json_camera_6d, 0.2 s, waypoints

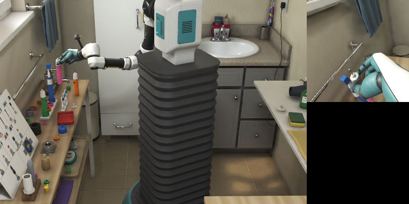R -514 -217 2214, -83 55 1, -27 -43 86, 9, tips 15 30 124, 15 63 125, 7 45 63, -10 43 56, -22 42 51. Base. Camera 1040, 0 -90 -44
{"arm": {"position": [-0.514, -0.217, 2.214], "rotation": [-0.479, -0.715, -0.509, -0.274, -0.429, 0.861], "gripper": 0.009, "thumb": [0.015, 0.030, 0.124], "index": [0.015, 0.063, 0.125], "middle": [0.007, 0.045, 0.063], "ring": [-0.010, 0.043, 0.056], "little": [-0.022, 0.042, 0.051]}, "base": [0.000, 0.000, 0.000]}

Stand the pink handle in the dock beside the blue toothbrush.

{"arm": {"position": [-0.511, -0.218, 2.210], "rotation": [-0.477, -0.715, -0.512, -0.273, -0.433, 0.859], "gripper": 0.000, "thumb": [0.018, 0.057, 0.113], "index": [0.020, 0.037, 0.114], "middle": [0.007, 0.044, 0.063], "ring": [-0.010, 0.043, 0.056], "little": [-0.021, 0.041, 0.052]}, "base": [-0.013, 0.033, 0.003]}
